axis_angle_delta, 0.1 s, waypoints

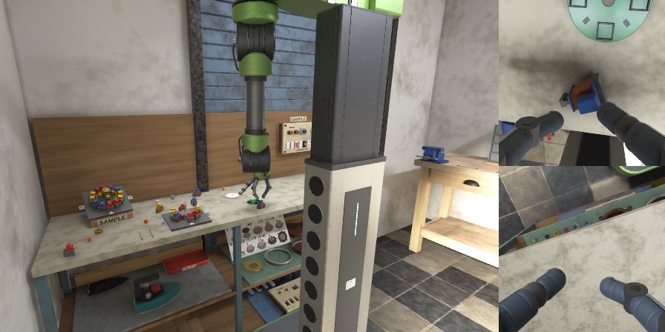R 268 -479 298, 0 0 -100, 24 97 1, 66, tips 0 -21 146, 12 104 128, -12 21 147. L 373 20 65, -6 13 -99, -4 -99 -13, 66, tips 0 21 145, 12 -104 128, -12 -21 147. Base. Camera -701 689 519, 85 -48 -23, -50 -87 -1

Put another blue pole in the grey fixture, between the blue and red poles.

right position: 0.0 0.0 0.0; rotation: 0.09 -0.01 1.00 0.3; gripper: 6.6; thumb: 0.0 0.0 0.0; index: 0.0 0.0 0.0; middle: 0.0 0.0 0.0
left position: 0.0 -0.1 -2.2; rotation: -0.04 -0.04 -1.00 1.1; gripper: 6.5; thumb: 0.0 0.1 0.0; index: 0.0 0.1 0.1; middle: 0.0 0.1 0.0
base: 0.0 0.0 0.0
